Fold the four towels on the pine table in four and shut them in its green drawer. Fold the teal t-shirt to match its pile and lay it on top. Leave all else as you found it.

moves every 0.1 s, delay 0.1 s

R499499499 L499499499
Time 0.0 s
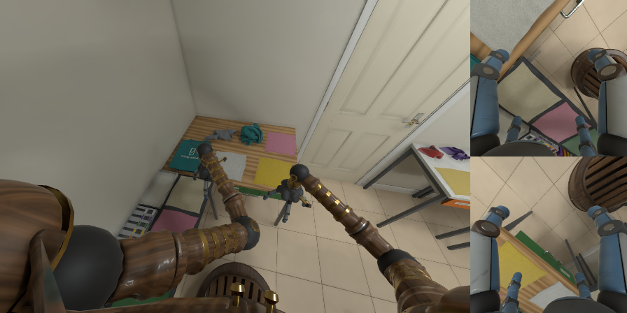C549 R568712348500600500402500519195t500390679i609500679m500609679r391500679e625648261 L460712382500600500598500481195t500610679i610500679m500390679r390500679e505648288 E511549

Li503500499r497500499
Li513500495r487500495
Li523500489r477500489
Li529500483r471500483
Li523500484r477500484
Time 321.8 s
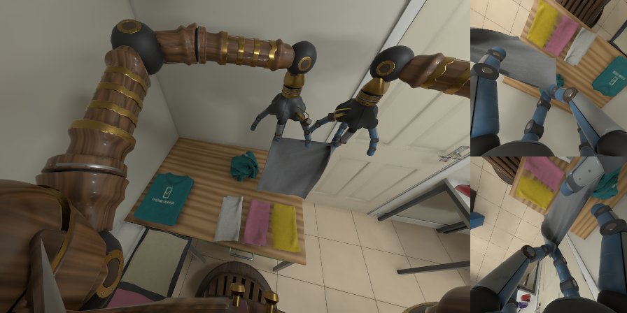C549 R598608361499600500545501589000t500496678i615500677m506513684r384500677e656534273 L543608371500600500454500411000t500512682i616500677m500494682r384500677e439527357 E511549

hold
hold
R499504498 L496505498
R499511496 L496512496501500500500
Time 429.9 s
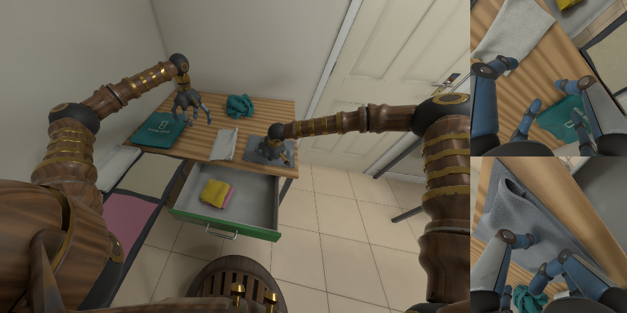C549 R547669397508592538402501519054t500463678i474500614m498536678r360500661e619552323 L440631429500600500484500401045t500530679i590500679m500466679r409500679e378570345 E511549

hold
Lt500507500i491500501m500497500r508500501
Li490500501r510500501
Li497500502r510500501
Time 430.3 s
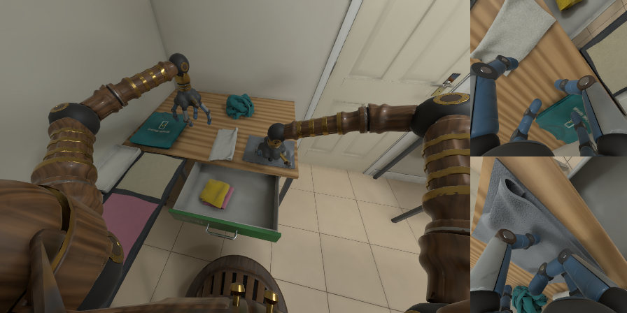C549 R546669397508593537402501519053t500463678i474500614m497536678r360500661e618552323 L440631429500600500484500401050t500533679i587500679m500464678r413500680e378570345 E511549

Li493500501r510500501
Li490500500r510500500
Li490500500r510500500
Li490500500r510500500
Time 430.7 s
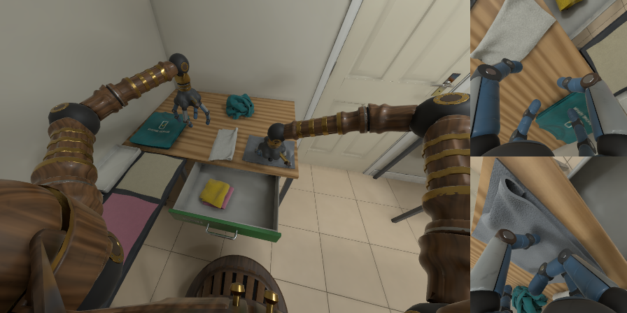C549 R546669397508593537402501519053t500463678i474500614m497536678r360500661e618552323 L440631429500600500484500401055t500537679i577500680m500463679r425500681e378570345 E511549

Li490500500r510500500
Li490500500r510500499
Li490500499r509500499
Li490500499r507500499
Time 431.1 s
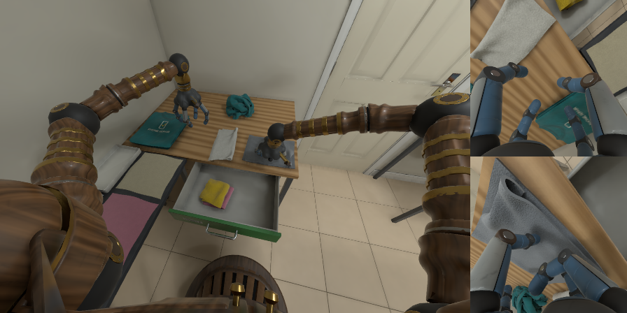C549 R546669397508593537402501519053t500463678i474500614m497536678r360500661e618552323 L440631429500600500484500401055t500537679i566500680m500463679r437500680e378570345 E511549

Li491500499
Li491500498
Li491500498
Li491500498
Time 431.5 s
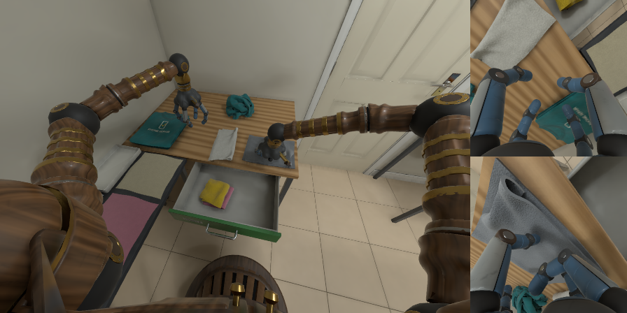C549 R546669397508593537402501519053t500463678i474500614m497536678r360500661e618552323 L440631429500600500484500401055t500537679i555500679m500463679r442500679e378570345 E511549

Li491500498
Li491500498
Li491500497
Li491500497
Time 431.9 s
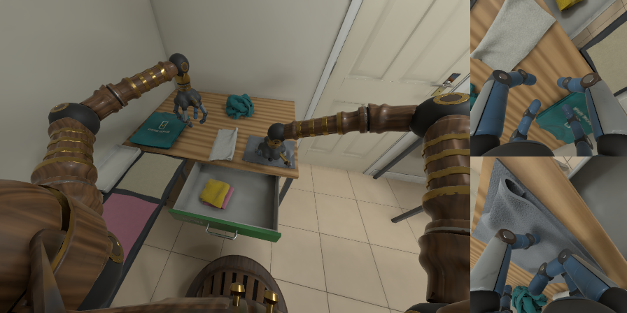C549 R546669397508593537402501519053t500463678i474500614m497536678r360500661e618552323 L440631429500600500484500401055t500537679i544500676m500463679r442500679e378570345 E511549

Li491500497
R501501498 L503500498501501500500i491500497
R501499499499500501500 L508501495502504500500i492500496
R501498500498500501500 L515501490502507500500i492500496
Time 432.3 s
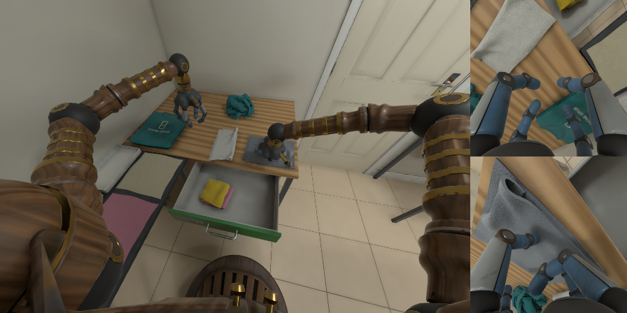C549 R546669397508593537402501519053t500463678i474500614m497536678r360500661e619552323 L440631429500600501483501401055t500537679i533500672m500463679r442500679e378571345 E511549

R501496501498500501500 L521501487503510501500i492500496e502500501
R501494501498500501500 L524502486504512501500i492500496
R502493501498500501500 L524502485504513500500i492500496
R502493502497500500500 L524502484504513500500i492500495
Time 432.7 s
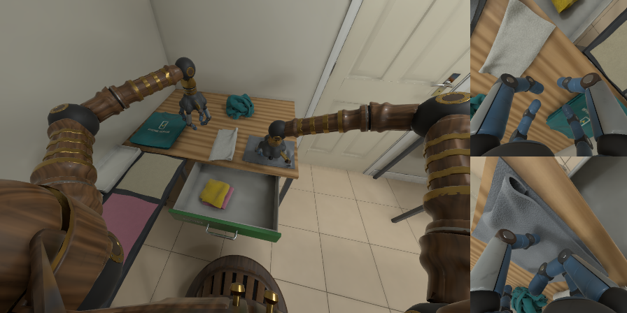C549 R546668398506594534402500519054t500463678i474500614m500537679r360500661e619551323 L449633424500600506467505406055t500537679i524500668m500463679r442500679e377572344 E511549

R502492502497500500500 L524502485504513500500i492500495
R501492502498500500500 L524502485504513500500i493500495e503501502
R502493502498500501500 L524502485504512500500i493500495
R502493502498500501500 L524502485504512501500i493500495
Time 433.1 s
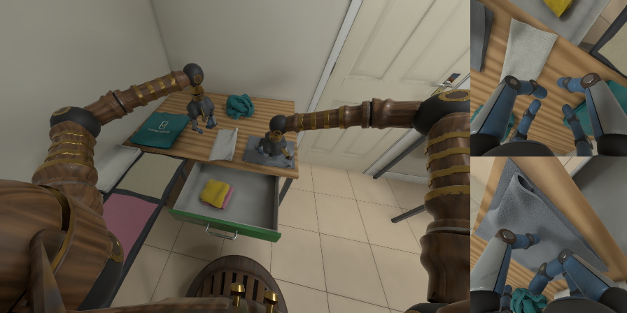C549 R547665399506595530402500519054t500463678i474500614m500537679r360500661e618550322 L460634418501599512449511415055t500537679i515500662m500463679r442500679e378572344 E511549

R502493502498500500500 L525503485504513501500i493500495
R501493503498500500500 L525503485504513500500i493500494
R501494504497500501500 L525503485504513500500i494500494
R502495506497500501500 L525504486504513501500i494500494e508501505
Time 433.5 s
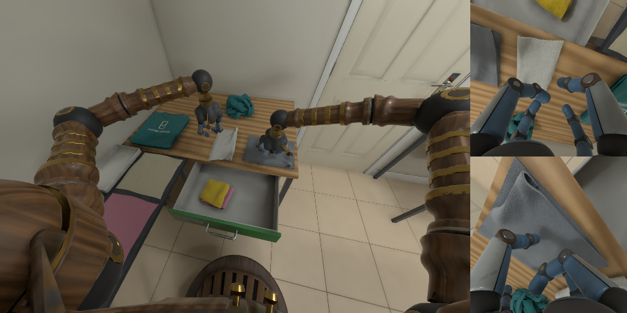C549 R547662400505596527402500519054t500463678i474500614m500537679r360500661e618549323 L470635412503598518434515427055t500537679i507500655m500463679r442500679e379574345 E511549

R503496508497500501500 L526504487505512502500i494500494e511499507
R504496510496501501500 L528505488505512502500i494500494e515500509
R504498511496501501500 L529505489505512503500i494500494
R503498513496501501500 L528505489505512503500i495500494
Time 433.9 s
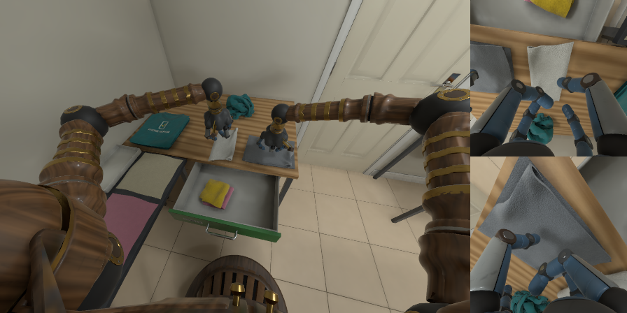C549 R549661404504598521402500520054t500463678i474500614m500537679r360500661e616551324 L482638407504597525421518442055t500537679i500500648m500463679r442500679e385574349 E511549

R503498513496501501500e487508509 L528506488505511503500i495500494
R503498513496501500500 L528506489506511503500i495500493
R503497513496501500500 L528506489506512503500i495500493
R503498513496501501500 L528506489505512503500i495500493e521498510
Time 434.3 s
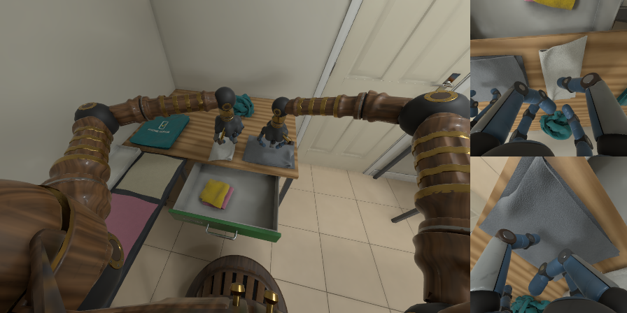C549 R550660410503599514402500521054t500463678i474500614m500537679r360500661e612554327 L494641403504595532411518459055t500537679i494500641m500463679r442500679e392574352 E511549

R504498513497501501500 L528505489505512504500i496500493
R504499512497501501500 L528505489505512504500i496500493
R503498513496501501500 L529506489505512503500i496500494
R503497513496501501500 L528507489505512503500i496500495
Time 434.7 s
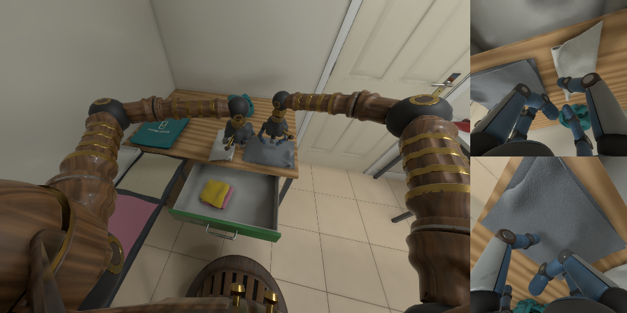C549 R551660416502600508403500523054t500463678i474500614m500537679r360500661e607558330 L506643399505592538404514477055t500537679i489500632m500463679r442500679e401573356 E511549

R503498513496501501500e481510510 L527506489506512503500i496500496e523499508
R503499512497501500500e480508509 L526506490506512503500i496500496e522498507
R502499509497500500500 L525507491505511502500i496500496e522500506
R502500506498500500500 L524509492504509502500i496500496
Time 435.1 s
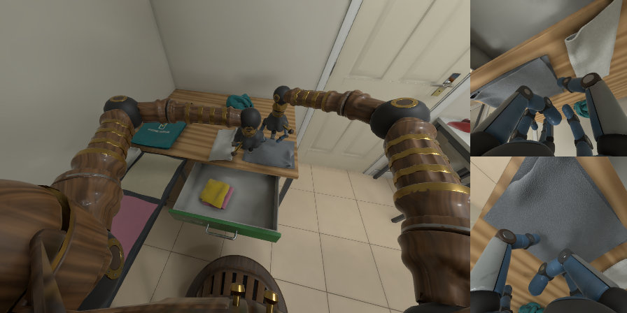C549 R552659422501600501403500524054t500463678i474500614m500537679r360500661e600561333 L518647395508589545401511496055t500537679i484500627m500463679r442500679e411572359 E511549

R501500504499500500500 L522509495504507502500i497500495
R501501501 L520510496504506502500i497500495
R501502500 L518512497503506502500i497500495
R500502499 L518512497503505501500i497500496
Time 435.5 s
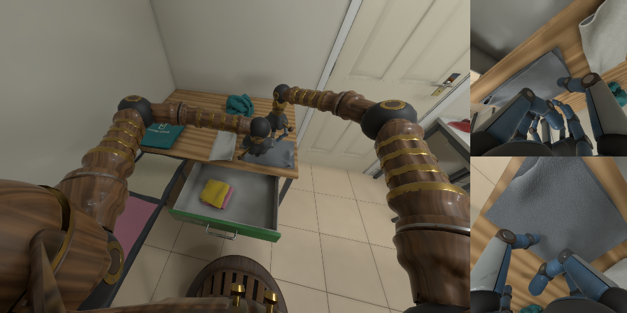C549 R553660424500600499403500524054t500463678i474500614m500537679r360500661e599563333 L528652393510587549401507507055t500537679i480500622m500463679r442500679e419574361 E511549

R499502499 L518512498504505501500i497500496
R500502499 L518511498504505501500i497500496
R500502499 L518511498503505502500i497500496e519505502
R500501498 L518512497503505502500i497500496e519504502
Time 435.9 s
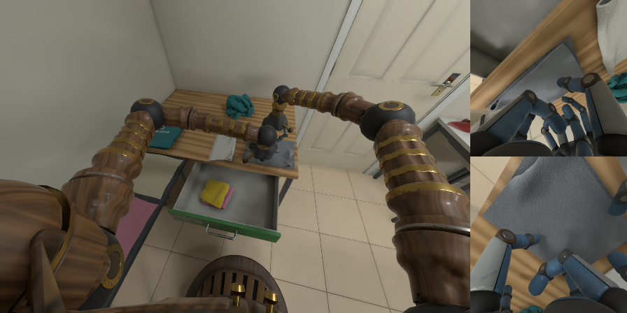C549 R553662424500600500403500524054t500463678i474500614m500537679r360500661e598564333 L536657393512585552401504515055t500537679i477500617m500463679r442500679e427577362 E511549

R500502498 L518512497504506501500i498500497e518506501
R500502499 L516510498503505501500e516505501
L511507499502504501500e513506500
R499500499 L507504498e507504500
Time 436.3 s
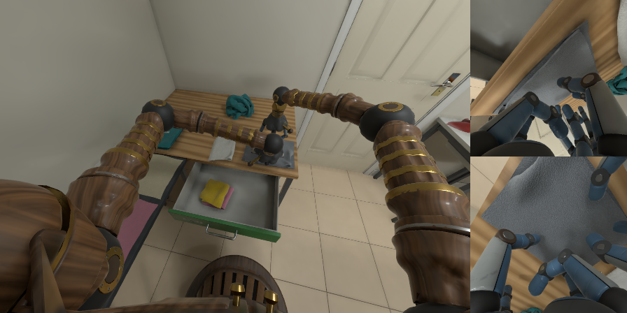C549 R553662424500600500403500524054t500463678i474500614m500537679r360500661e598564333 L543662392513583555403501523055t500537679i474500614m500463679r442500679e434578363 E511549

L503501498501501500500e504501500
Le502501500
L499499499
hold
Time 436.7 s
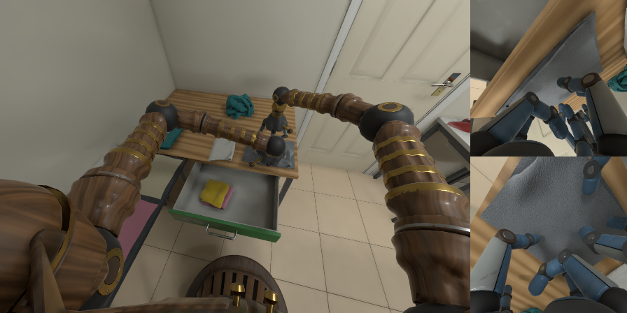C549 R553663424500600500403500524054t500463678i474500614m500537679r360500661e598564333 L545663392514582555403500524055t500537679i474500614m500463679r442500679e435578363 E511549

hold
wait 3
R499499498 L499500499
hold
R499499499 L499499500
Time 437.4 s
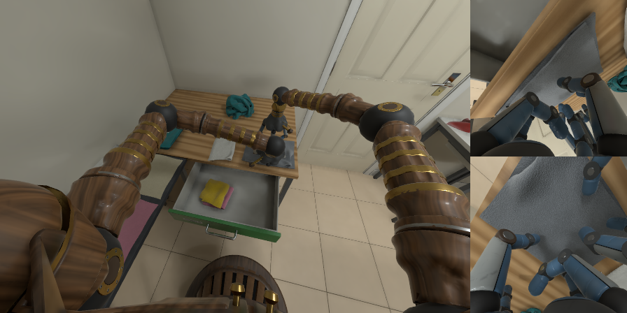C549 R552663424500600500403500524054t500463678i474500614m500537679r360500661e598564333 L544663392514582555403500524055t500537679i474500614m500463679r442500679e434578363 E511549

hold
hold
R499501499 L500502499
R499504499 L500504499
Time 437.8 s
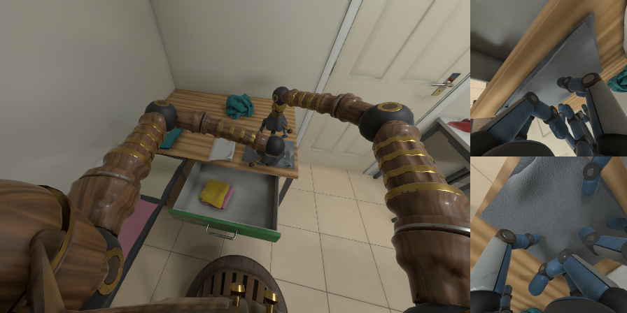C549 R552663424500600500403500524054t500463678i474500614m500537679r360500661e598564334 L544663393514582555403500524055t500537679i474500614m500463679r442500679e434579363 E511549

R499507499 L499507499
R500509499 L499509500
R499509499 L499509500
R499509500 L499509499
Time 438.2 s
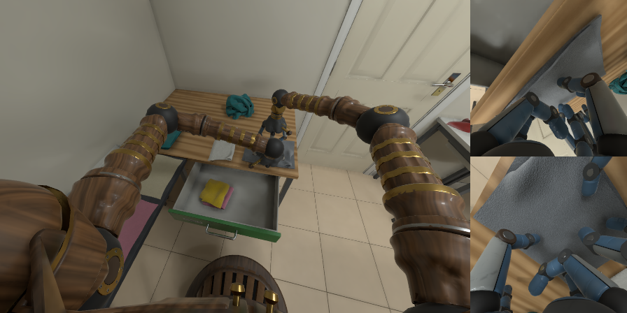C549 R552667424500600500403500524054t500463678i474500614m500537679r360500661e597567334 L544667393514582555403500524055t500537679i474500614m500463679r442500679e434581362 E511549

R499507500 L499507499
R500505499 L500505499
L500503499
R500502499
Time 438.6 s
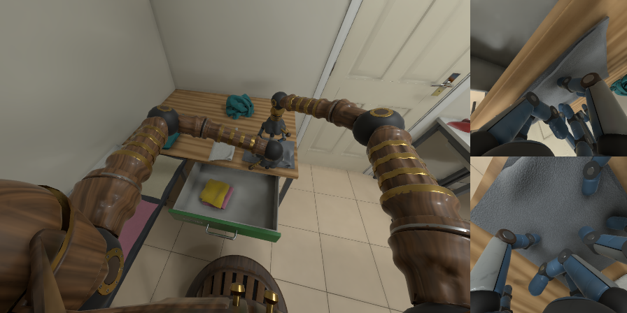C549 R552669424500600500403500524054t500463678i474500614m500536678r360500661e597569334 L544669393514582556403500524055t500537679i474500614m499463678r442500679e435583362 E511549

L499502500
hold
Lt500495501m501504500
Lm501504501
Lt500494501
Lt500493499m501504500
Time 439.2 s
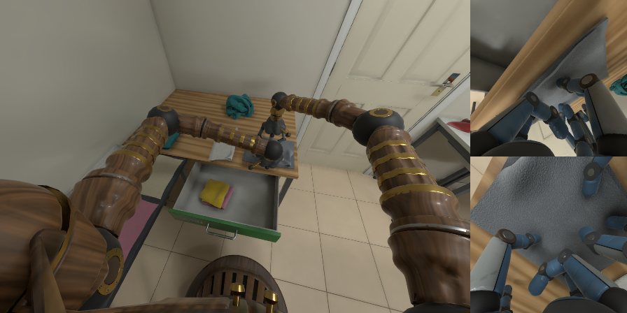C549 R552669425500600500403500524054t500463678i474500614m500536678r360500661e596569335 L544669393514582556403500524049t500534680i474500614m499465679r442500679e435583362 E511549

Lm501504500
Lm501504500
Lm501504500
Lm501505500
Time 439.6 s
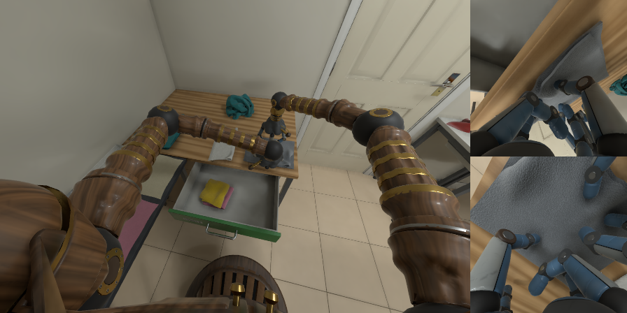C549 R552669425500600500403500524054t500463678i474500614m500536678r360500661e596569334 L544669393514582556403500524040t500528679i474500614m498469679r442500679e435583362 E511549

hold
Lm502503500
hold
hold
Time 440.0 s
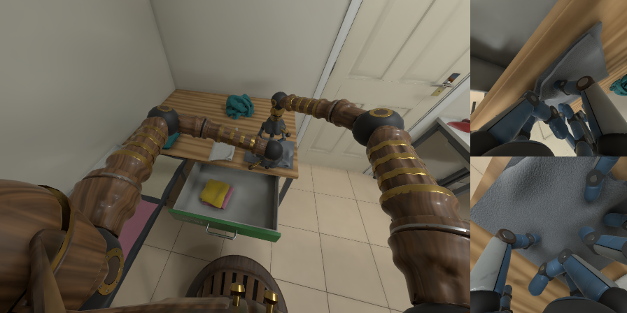C549 R552669425500600500403500524054t500463678i474500614m500536678r360500661e596569334 L544669393514582556403500524037t500528679i474500614m498472679r442500679e435583362 E511549

Rt500504501m500497500
hold
Rt500504501
Rt500505500m500497500
Rt500506500m500497501
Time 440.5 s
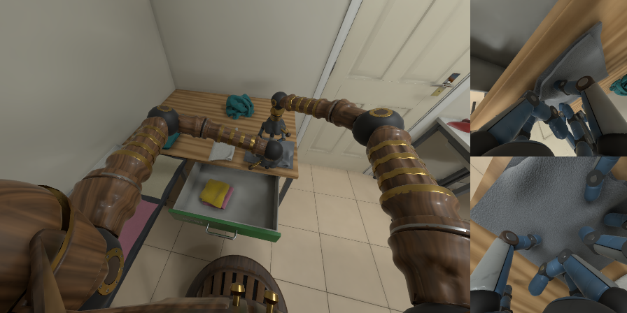C549 R552669425500600500403500524047t500467679i474500614m500534678r360500661e596569335 L544669393514582556403500524036t500528679i474500614m498472679r442500679e435583362 E511549

Rt500506499m500497500
Rm500497500
Rt500502500m500497501
Rm500497500
Rm500497500
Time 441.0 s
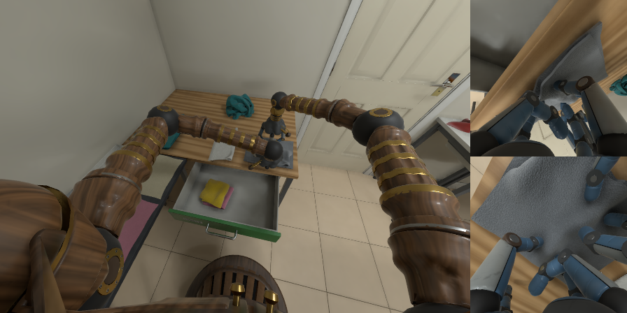C549 R552669425500600500403500524039t500472679i474500614m500531679r360500661e596569334 L544669393514582556403500524036t500528679i474500614m498472679r442500679e435583362 E511549

Rt500502499m500497500
Rt500503498
hold
Rt500502498
Rt500502498 Lt500495501m502504500
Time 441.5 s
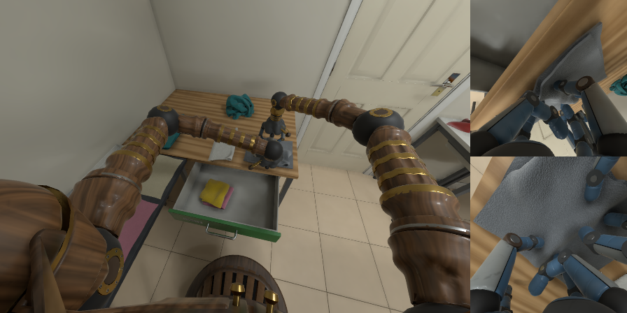C549 R552669425500600500403500524033t500475677i474500614m500528679r360500661e596569334 L544669393514582556403500524036t500528679i474500614m498472679r442500679e435583362 E511549

Rt500502498
Lt500495500m502504500
Rt500502498 Lt500495499m502504500
Lm502504500
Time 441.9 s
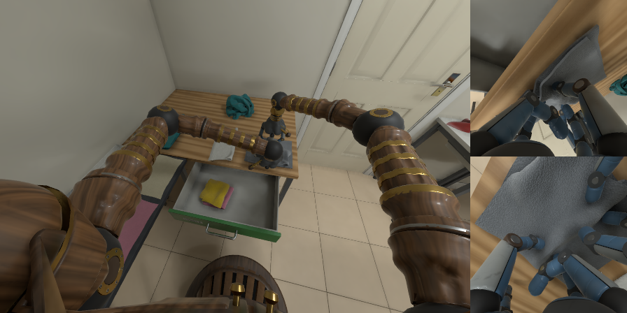C549 R552669425500600500403500524031t500477675i474500614m500528679r360500661e597569334 L544669393514582556403500524027t500523679i474500614m498476679r442500679e435583362 E511549

Lm502504500
Rt500501498
Rt500502498 Lm502503499
hold
Rt500501500
Rt500499501
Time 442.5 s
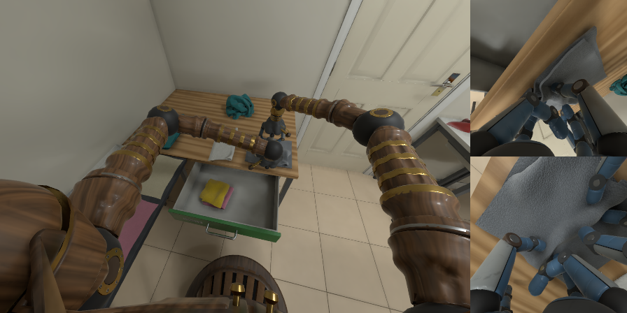C549 R552669425500600500403500524028t500480672i474500614m500527679r360500661e597569334 L544669393514582556403500524022t500521679i474500614m498479679r442500679e435583362 E511549

Rt500500501
Rt500501498
Rt500508498m500497500
hold
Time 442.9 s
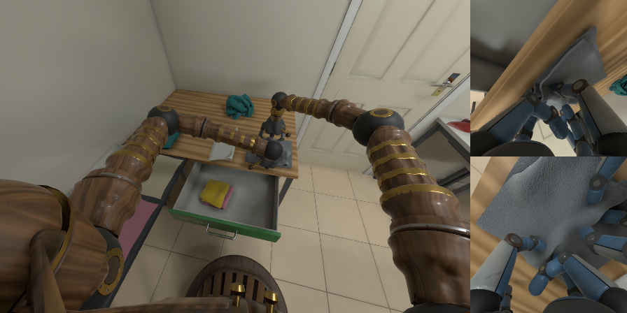C549 R552669425500600500403500524026t500481672i474500614m500527678r360500661e597569334 L544669393514582556403500524022t500521679i474500614m498479679r442500679e435583362 E511549

Rm500497500
Rt500503501m500497500
Rt500501502m500497500
Rt500499502m500497500
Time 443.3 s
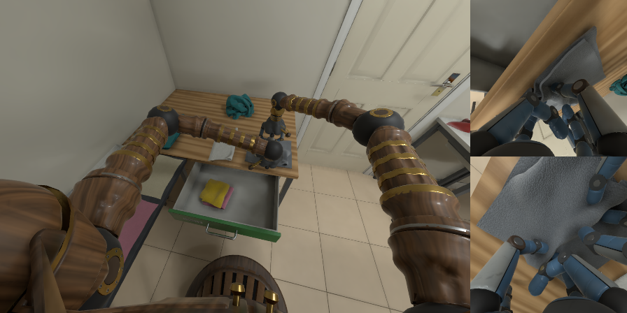C549 R552669424500600500403500524017t500487673i474500614m500524678r360500661e597569334 L544669393514582556403500524022t500521679i474500614m498479679r442500679e435583362 E511549

Rt500498503m500497500
Rm500497500
Rt500498502m500497500
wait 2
Lt500495500m502504500
Rm500499500
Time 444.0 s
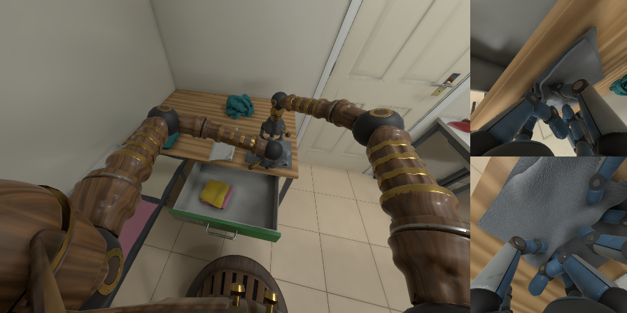C549 R552669425500600500403500524016t500485675i474500614m500521679r360500661e597569334 L544669393514582556403500524021t500520679i474500614m498479679r442500679e435583362 E511549

Lt500495500
Lt500494500m502504500
hold
hold
